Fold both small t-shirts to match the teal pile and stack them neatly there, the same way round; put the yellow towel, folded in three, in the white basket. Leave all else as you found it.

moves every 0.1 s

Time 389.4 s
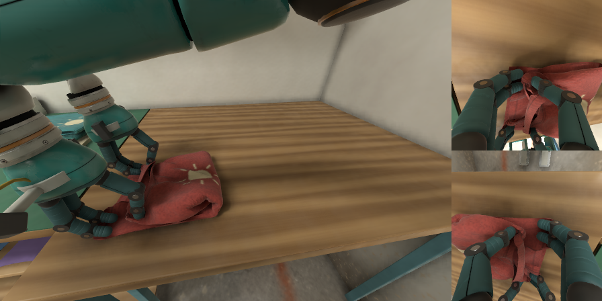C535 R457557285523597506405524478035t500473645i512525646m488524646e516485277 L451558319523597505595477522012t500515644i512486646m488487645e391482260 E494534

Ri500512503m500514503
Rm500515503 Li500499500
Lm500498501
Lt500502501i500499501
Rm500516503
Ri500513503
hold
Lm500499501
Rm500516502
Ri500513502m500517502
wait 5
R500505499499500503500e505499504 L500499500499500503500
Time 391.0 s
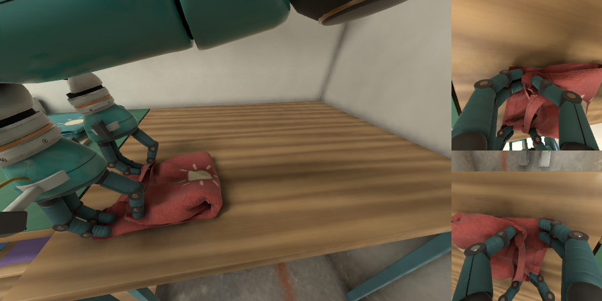C535 R457557285523597506405524478037t500473645i512527647m488527647e516485277 L451558319523597505595477522014t500517645i512486646m488487646e391482260 E494534

R501503499498500506500 L501497501499500506500
R502501500497500507500m500513502 L502496501498500508500
R502499500497500508500t500502499i500498499m500499500 L502496501498500509500
R502497500498500508500t500506499i500489498m500490498 L502495501498500509500
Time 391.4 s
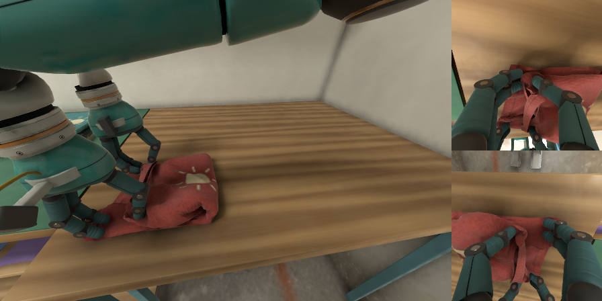C535 R457556284512599503403512478044t500473645i512534648m488535648e524484281 L452556318512599503597487522015t500517645i512486647m488486646e395480264 E494534

R502496500498500507500t500512497i500482496m500483496 L501495501498500508500
R501497500499500505500t500517494i500481495m500481495 L501498499499500505500
Rt500512496i500488497m500488497 Lt500503500i500495500m500495500
Rt500489503i500507502m500506502 Lt500509500i500489500m500489500
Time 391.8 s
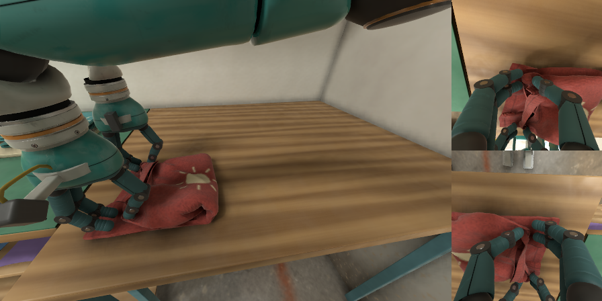C535 R458555285505600502403505477010t500488640i512514643m488516643e529485284 L452555318505600501597495523016t500518645i512485647m488485646e398478266 E494534

L500501500i500490500
hold
Lt500502500
R501501499
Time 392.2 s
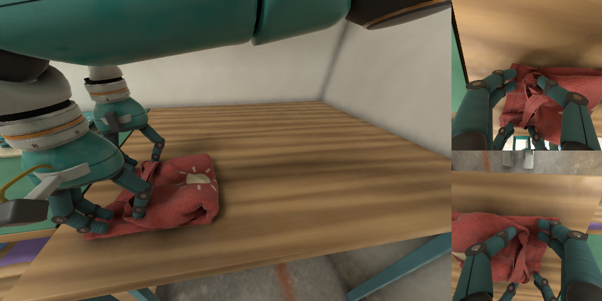C535 R458555285505600502403505477035t500473645i512525647m488525647e529485284 L452555319505600501597495522034t500526645i512475647m488476646e398478266 E494534

R501502499 L500502500
hold
R500501500
hold
hold
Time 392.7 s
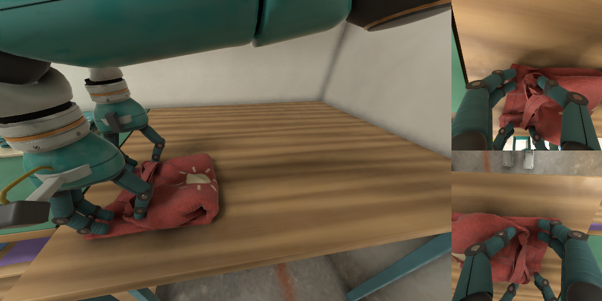C535 R458555284505600502403505477036t500473645i512525647m488526647e529485284 L452555319505600501597495522034t500526645i512475647m488475646e398478266 E494534

R501500500t500505500i500495500m500495500 L502500500t500496500i500505500m500505500
R502500500 L503500500
R503501501i500495500m500495500 L503500501t500496500i500505500
R504501501t500505500i500495500m500495500 L503501501t500496500i500505500m500505500
